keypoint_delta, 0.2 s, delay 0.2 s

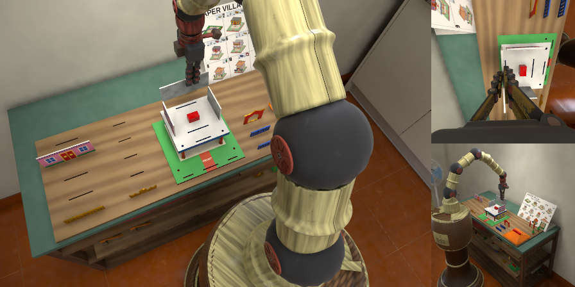R -38 754 645, 0 100 -1, 43 -1 -90, 3. Base. Camera 984, 5 88 47, 100 -6 0

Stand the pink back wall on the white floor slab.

R502546495501500497497500505 B500500500
